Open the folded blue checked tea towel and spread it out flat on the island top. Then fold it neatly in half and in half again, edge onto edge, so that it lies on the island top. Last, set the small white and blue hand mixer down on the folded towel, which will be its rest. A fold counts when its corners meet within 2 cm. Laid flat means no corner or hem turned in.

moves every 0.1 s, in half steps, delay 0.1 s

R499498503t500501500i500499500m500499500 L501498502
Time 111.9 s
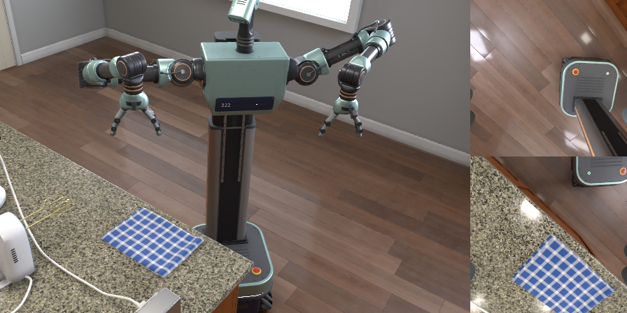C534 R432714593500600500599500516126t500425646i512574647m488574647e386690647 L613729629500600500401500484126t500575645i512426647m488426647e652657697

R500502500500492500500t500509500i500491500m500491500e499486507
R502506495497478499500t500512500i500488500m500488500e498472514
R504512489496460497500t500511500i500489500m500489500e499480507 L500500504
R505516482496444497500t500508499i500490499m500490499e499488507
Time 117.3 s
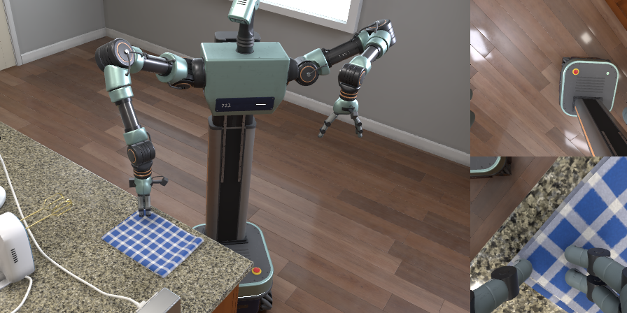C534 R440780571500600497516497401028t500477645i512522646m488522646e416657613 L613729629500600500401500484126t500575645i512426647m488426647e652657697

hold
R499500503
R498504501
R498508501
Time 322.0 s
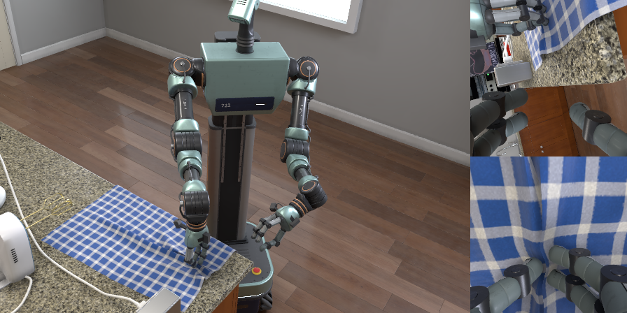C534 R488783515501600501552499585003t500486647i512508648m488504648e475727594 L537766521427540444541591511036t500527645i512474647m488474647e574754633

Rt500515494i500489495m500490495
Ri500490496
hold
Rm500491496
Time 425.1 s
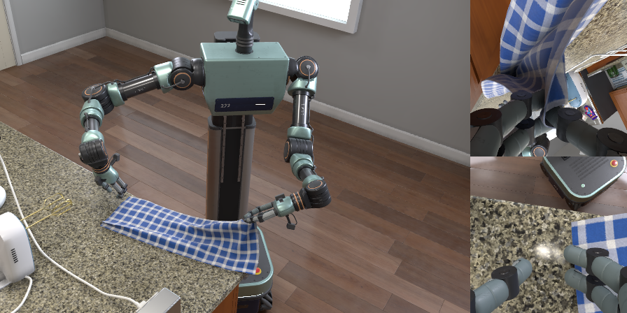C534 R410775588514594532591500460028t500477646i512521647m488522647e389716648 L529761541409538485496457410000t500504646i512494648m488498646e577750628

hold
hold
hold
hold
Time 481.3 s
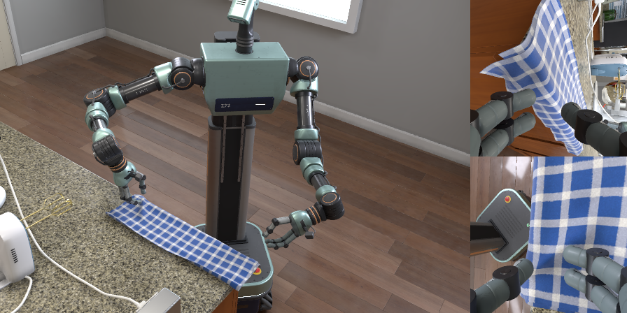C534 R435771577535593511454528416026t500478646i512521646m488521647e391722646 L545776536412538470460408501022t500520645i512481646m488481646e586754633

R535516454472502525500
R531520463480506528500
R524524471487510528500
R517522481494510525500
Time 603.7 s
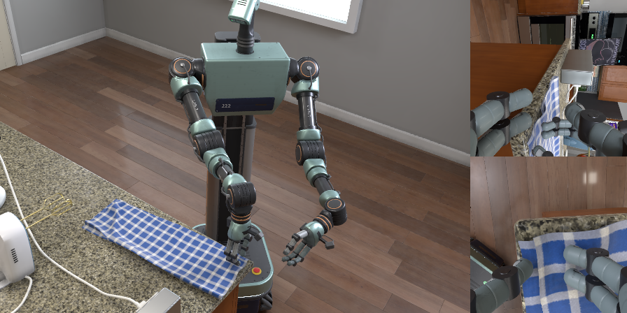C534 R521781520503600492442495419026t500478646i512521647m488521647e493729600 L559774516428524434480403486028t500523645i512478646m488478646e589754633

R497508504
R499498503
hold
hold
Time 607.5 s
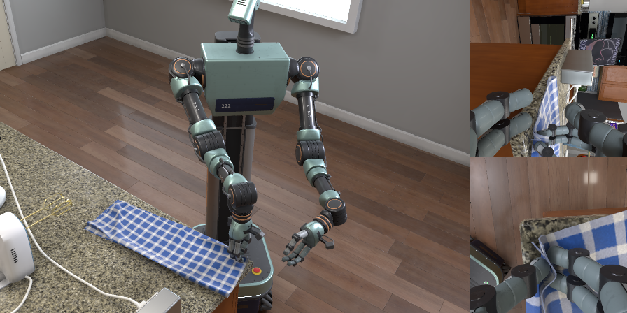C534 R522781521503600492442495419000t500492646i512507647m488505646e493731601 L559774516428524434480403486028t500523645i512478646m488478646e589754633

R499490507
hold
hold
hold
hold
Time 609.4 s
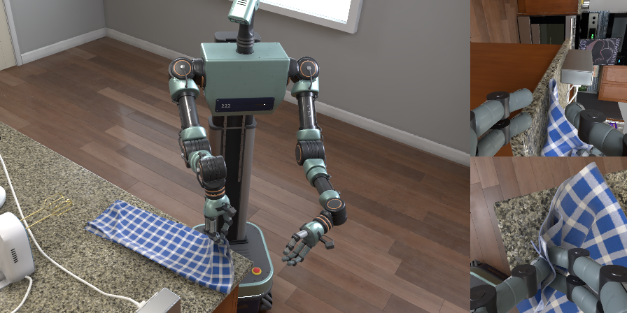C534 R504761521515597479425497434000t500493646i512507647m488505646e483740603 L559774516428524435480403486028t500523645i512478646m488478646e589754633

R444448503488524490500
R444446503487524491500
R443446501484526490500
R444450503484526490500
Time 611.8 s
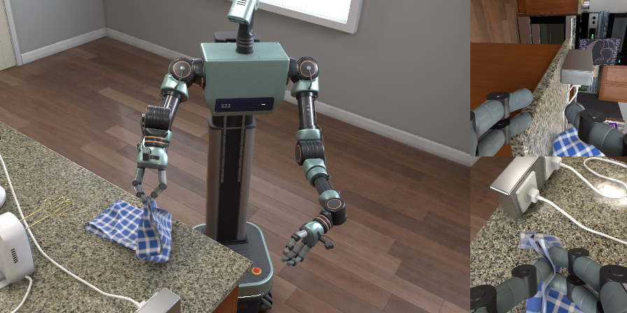C534 R452725519494577436400500510000t500493646i512507647m488505646e444742605 L559774516428524434480403486028t500523645i512478646m488478646e589754633

hold
hold
hold
hold
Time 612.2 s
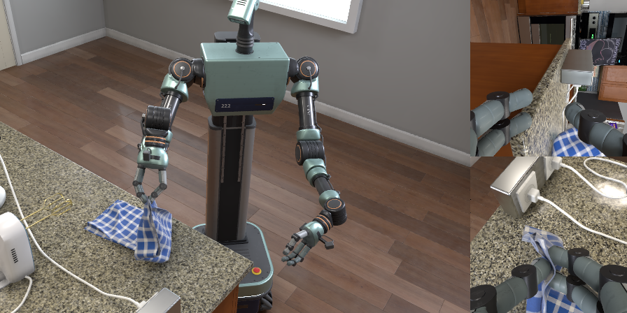C534 R452725519494577436400500510000t500493646i512507647m488505646e444742605 L559774516428524434480403486028t500523645i512478646m488478646e589754633

hold
hold
hold
hold
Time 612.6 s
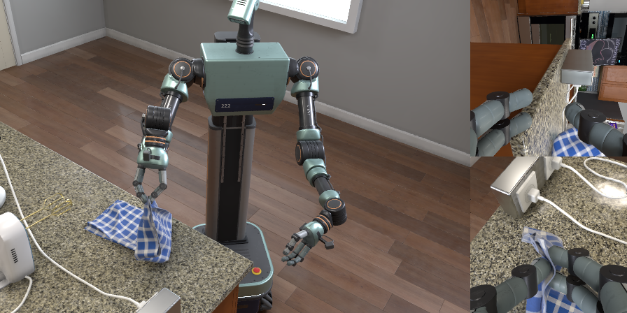C534 R452725519494577436400500510000t500493646i512507647m488505646e444742605 L559774516428524434480403486028t500523645i512478646m488478646e589754633

hold
hold
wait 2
R487498511498508501500
R474498519496516502500
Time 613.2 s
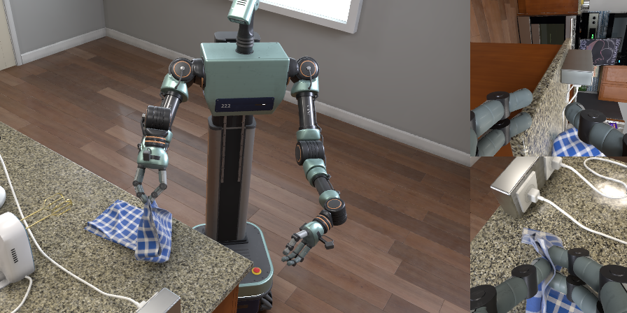C534 R452725520493577436401500510000t500493646i512507647m488505646e444742605 L559774516428524434480403486028t500523645i512478646m488478646e589754633

R462498527494522501500
R455498531494526501500
R453498532495528503500
R453500532493530503500
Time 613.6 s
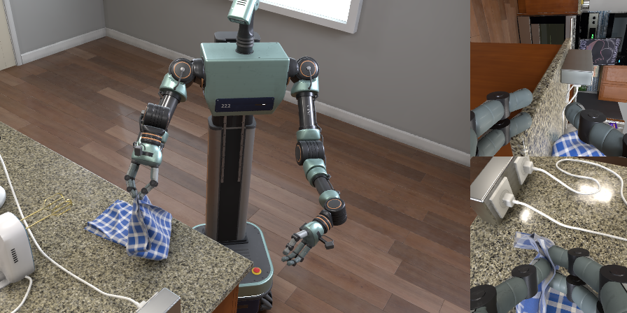C534 R443725525482574435404500527000t500493646i512507647m488505646e439744609 L559774516428524435480403486028t500523645i512478646m488478646e589754633

R454504533493530503500
R455506535495530503500
R456508537495530503500
R455512540495530503500
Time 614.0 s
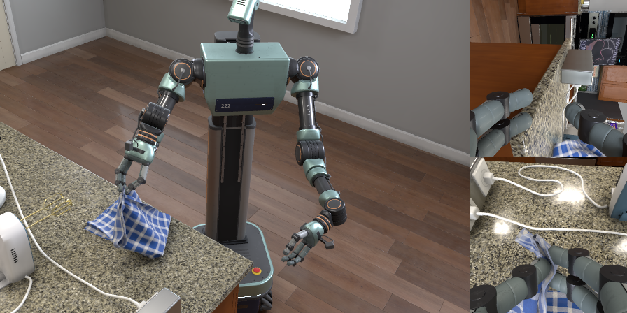C534 R433726532466570438412499548000t500493646i512507647m488505646e433746613 L559774516428524435480403486028t500523645i512478646m488478646e589754633

R458516541495528504500
R460520542497528504500
R463522543497528504500
R465524542497526504500
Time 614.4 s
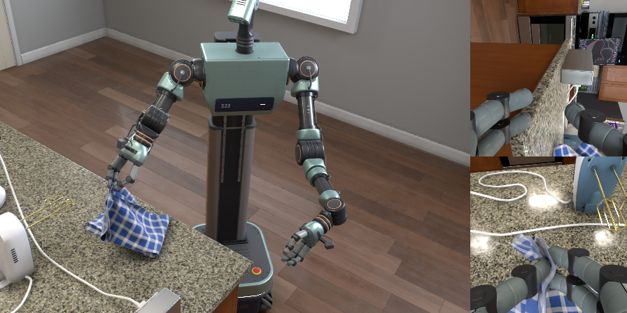C534 R423730540452568444424499565000t500493646i512507647m488505646e427748620 L559774516428524435480403486028t500523645i512478646m488478646e589754633

R471522536497522504500
R476516527499518503500
R488510517
R496502506500504500500
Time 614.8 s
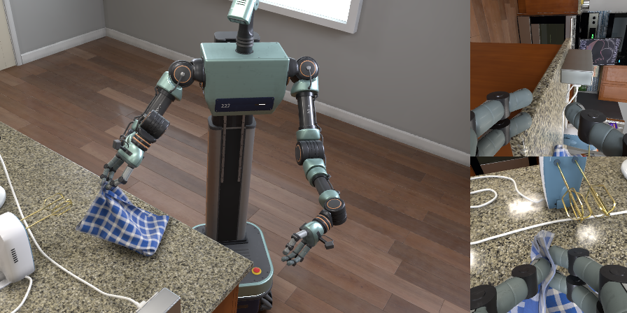C534 R417735547442566452435499576000t500493646i512507647m488505646e422750626 L559774516428524435480403486028t500523645i512478646m488478646e589754633

hold
hold
hold
hold
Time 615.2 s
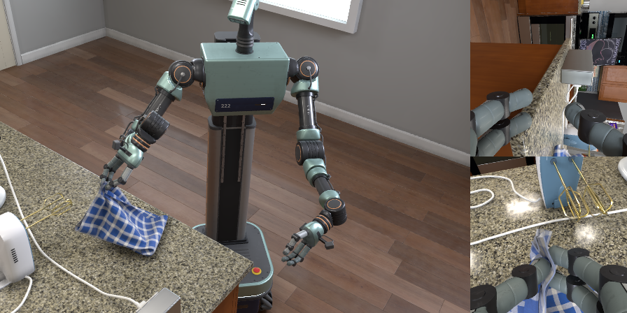C534 R417735547442566452435499576000t500493646i512507647m488505646e422750627 L559774516428524434480403486028t500523645i512478646m488478646e589754633

hold
hold
hold
hold
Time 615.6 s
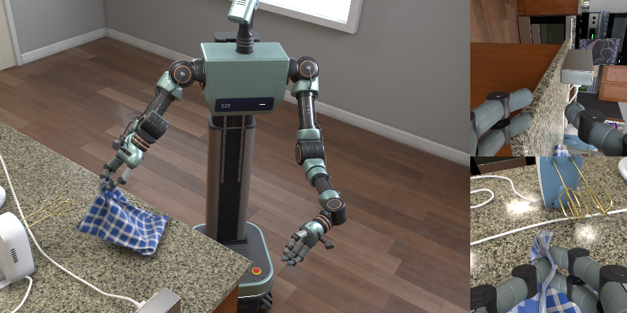C534 R417735547442566452435499576000t500493646i512507647m488505646e422750627 L559774516428524434480403486028t500523645i512478646m488478646e589754633

hold
R500498504
hold
hold
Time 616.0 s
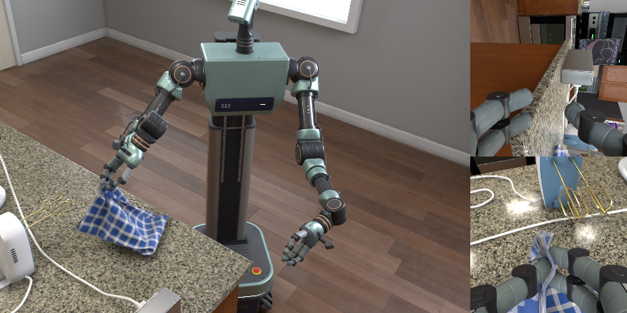C534 R417735547442566452435499576000t500493646i512507647m488505646e422750627 L559774516428524434480403486028t500523645i512478646m488478646e589754633

hold
hold
R511500514492500506500
R520504528486500511500
R528512540483502515500
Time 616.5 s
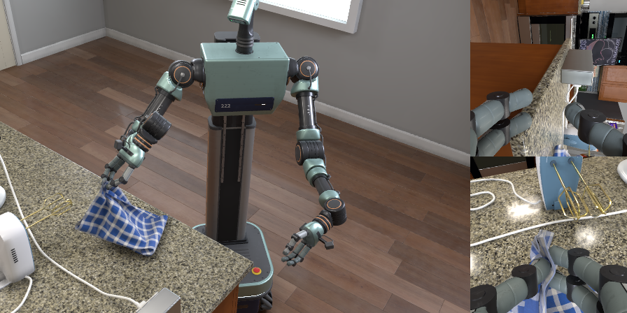C534 R418736548440562449435500576000t500493646i512507647m488505646e422751628 L559774516428524435480403486028t500523645i512478646m488478646e589754633

R531518545486504516500
R528526549491508513500
R520530546495510509500
R515538544498512505500
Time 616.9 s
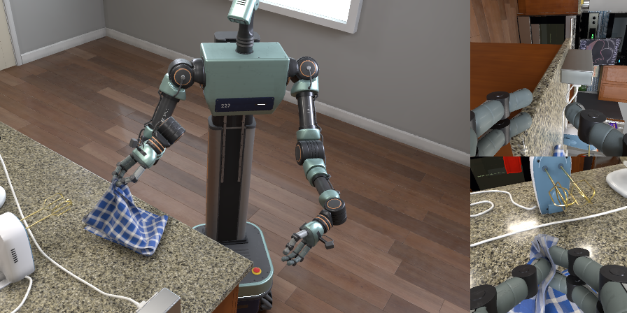C534 R424740557433551447438501579000t500493646i512507647m488505646e434763638 L559774516428524434480403486028t500523645i512478646m488478646e589754633

R509538542499512503500
R507536537500512500500
R506528530500510500500
R504516518
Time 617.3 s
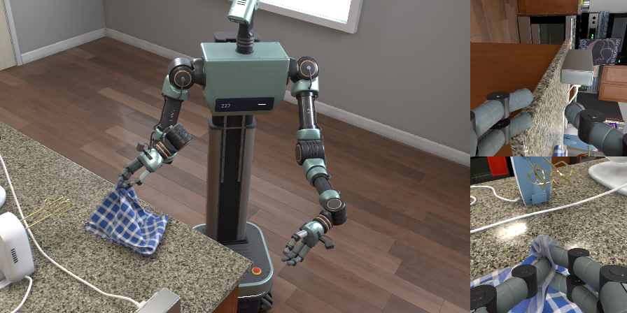C534 R426748566428550453445500584000t500493646i512507647m488505646e445770649 L559774516428524434480403486028t500523645i512478646m488478646e589754633

R501504506
hold
hold
hold
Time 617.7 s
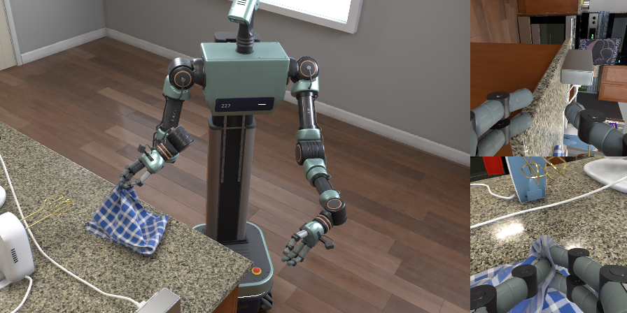C534 R426750567427550454446500584000t500493646i512507647m488505646e448771652 L559774516428524434480403486028t500523645i512478646m488478646e589754633

hold
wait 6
R516500492499496498500
R534502479500490496500
R545504474502486495500
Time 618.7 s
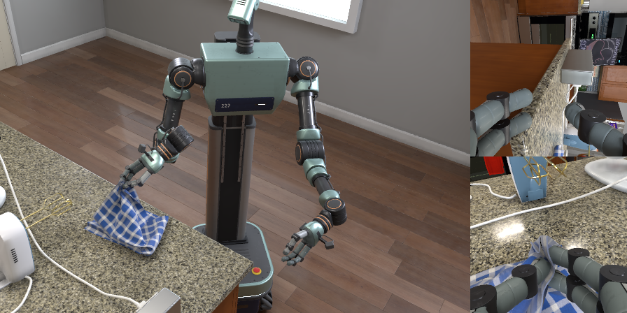C534 R427750566428550453445500584000t500493646i512507647m488505646e450772652 L559774516428524434480403486028t500523645i512478646m488478646e589754633

R548504470502486495500
R546504471501486493500
R541502474501486493500
R525500483
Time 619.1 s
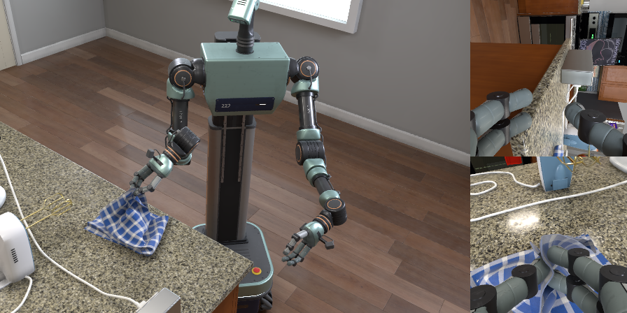C534 R437751559435554446437502578000t500493646i512507647m488505646e463772649 L559774516428524434480403486028t500523645i512478646m488478646e589754633

R509500496
hold
hold
hold
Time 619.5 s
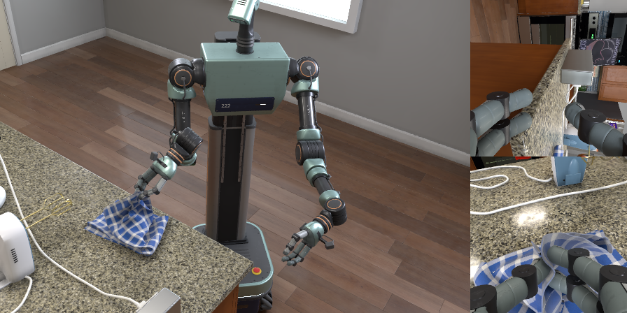C534 R440752557438555444435503576000t500493646i512507647m488505646e467772648 L559774516428524434480403486028t500523645i512478646m488478646e589754633

hold
R499498503
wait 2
R499498503
R499490503e494492496 L499488503e501490497
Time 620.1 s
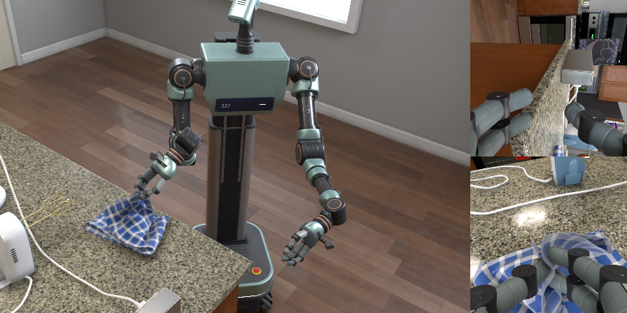C534 R440752557438555444434503575000t500493646i512507647m488505646e467772648 L559774516428524434480403486028t500523645i512478646m488478646e589754633

R499476503e496478497 L499476503e501476497
R499462503e498464496 L499462503e501462497
R501450502e500456491 L500450504e501456497
R501446502e500454491 L500446504e501454497
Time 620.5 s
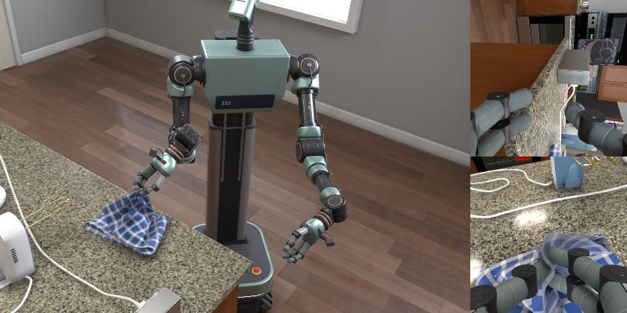C534 R440747557438555444434503575000t500493646i512507647m488505646e466768648 L559770516428524434480403486028t500523645i512478646m488478646e589750633

R501450502e499454494 L501450502e501454497
R499454503e498458496 L501454502e500456496
R499458503e498458496 L501456502e501456497
R501458502e499458498 L499458503e501456497
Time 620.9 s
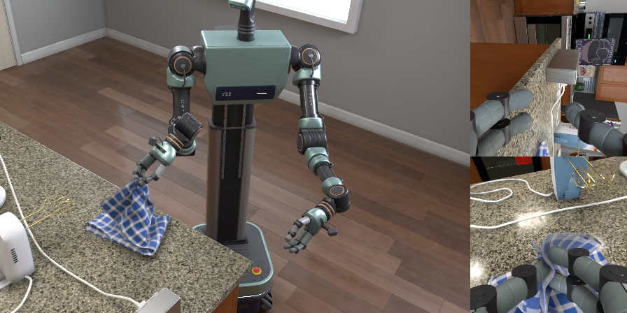C534 R440737557438556444434503575000t500493646i512507647m488505646e466758647 L559759516428524434480403486028t500523645i512478646m488478646e589741633

R501458502e499458498 L499456503e501456497
R502458504e499458498 L499456503e501456497
R500462504e498458501 L500460504e501456497
R499472503500500500500e497462508 L500472504e500456496
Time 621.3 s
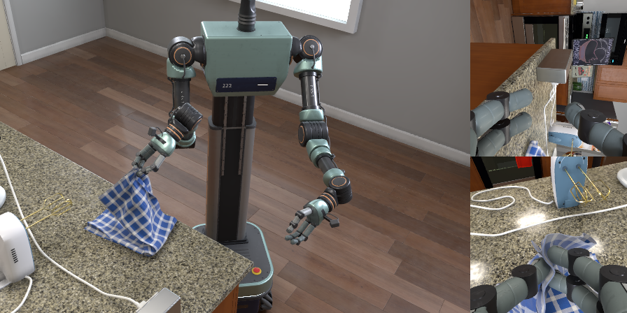C534 R440728557438556444434503575000t500493646i512507647m488505646e466749647 L559750516428524434480403486028t500523645i512478646m488478646e589732633

R501486502
L501496502
hold
hold
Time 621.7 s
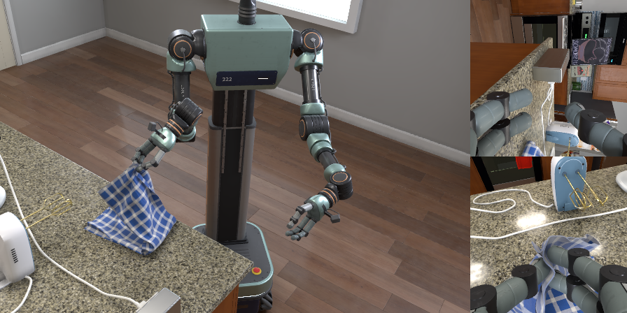C534 R440725557438556444434503575000t500493646i512507647m488505646e466745648 L559747516428524435480403486028t500523645i512478646m488478646e589727633

R499496503
hold
hold
R516496497501492497500
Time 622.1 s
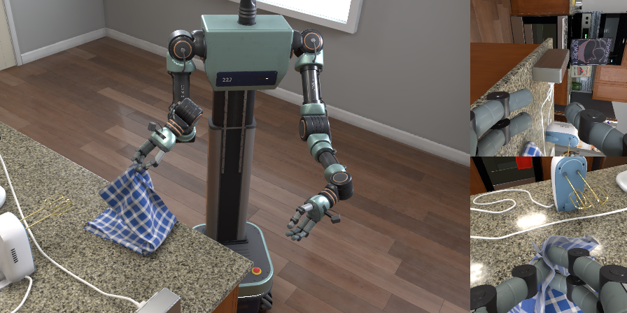C534 R440724557438556444434503575000t500493646i512507647m488505646e466745648 L559747516428524434480403486028t500523645i512478646m488478646e589727633

R533494491503484492500
R545492487505480491500
R548492485505478491500
R550494484505476491500
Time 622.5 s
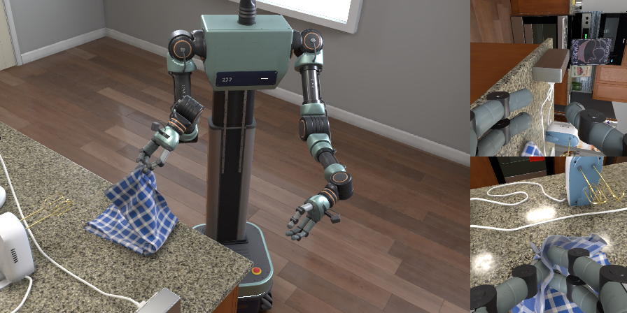C534 R446724555446559440428504569000t500493646i512507647m488505646e470744647 L559747516428524434480403486028t500523645i512478646m488478646e589727633

R550494484505476491500 L499496503
R548496484503476492500
R548498484504478494500
R540500487505482496500
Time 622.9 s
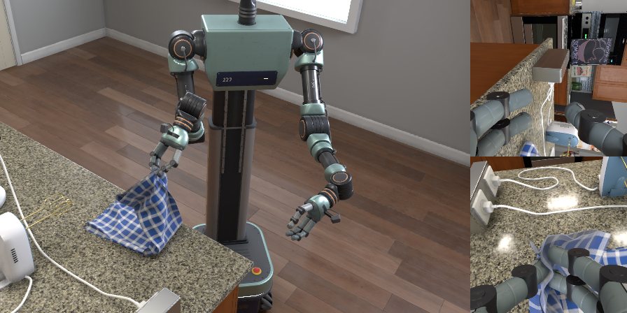C534 R457723550461564434417507555000t500493646i512507647m488505646e475743644 L559747516428524434480403486028t500523645i512478646m488478646e589727633

R533498491503486496500
R520498495501490497500
hold
hold
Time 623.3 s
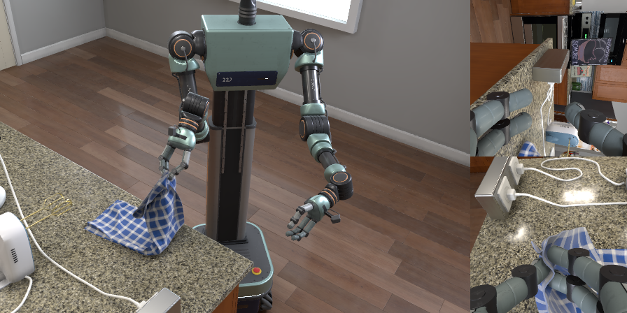C534 R465724548470567432412508546000t500493646i512507647m488505646e479742643 L559747516428524434480403486028t500523645i512478646m488478646e589727633

hold
hold
hold
hold
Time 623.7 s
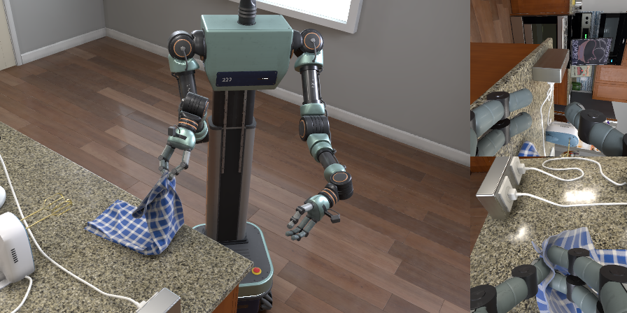C534 R465724548471567431412508546000t500493646i512507647m488505646e479742643 L559747516428524434480403486028t500523645i512478646m488478646e589727633

hold
hold
hold
hold
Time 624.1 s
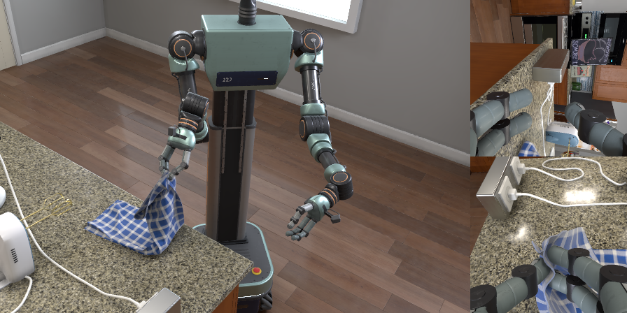C534 R465724548471567431412508546000t500493646i512507647m488505646e479742643 L559747516428524434480403486028t500523645i512478646m488478646e589727633

hold
hold
hold
R486508509501506502500
